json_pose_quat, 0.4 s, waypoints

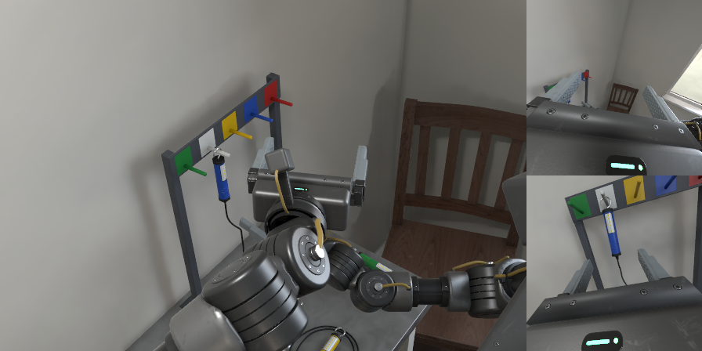R 703 -200 332, 98 3 22, 3 -100 -1, 80. L 411 -7 765, 46 -89 -7, -89 -46 -2, 110. Camera 9 533 1329, 50 -55 -66, -77 -63 -7
{"right": {"position": [0.703, -0.200, 0.332], "rotation": [0.015, -0.625, -0.007, -0.780], "gripper": 0.080}, "left": {"position": [0.411, -0.007, 0.765], "rotation": [0.349, 0.621, -0.386, 0.586], "gripper": 0.110}}

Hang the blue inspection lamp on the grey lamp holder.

{"done": true}
